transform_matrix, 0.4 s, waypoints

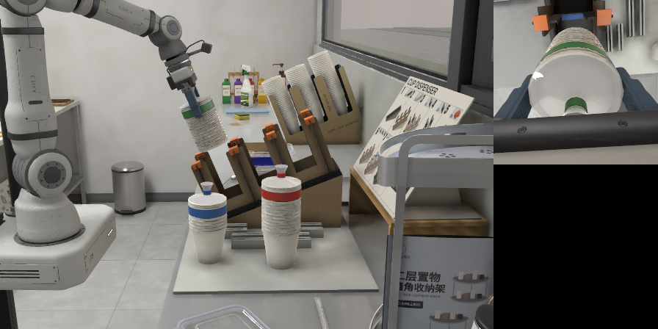R 402 243 327, 37 2 -93, 5 -100 0, 88. Camera 601 -1214 573, -5 96 -26, 100 5 -1
matrix: 0.929 0.052 0.366 0.402 0.050 -0.999 0.016 0.243 0.367 0.003 -0.930 0.327; gripper: 0.088

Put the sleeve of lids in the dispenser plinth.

matrix: 0.930 0.046 0.365 0.447 0.043 -0.999 0.018 0.247 0.365 -0.002 -0.931 0.202; gripper: 0.086
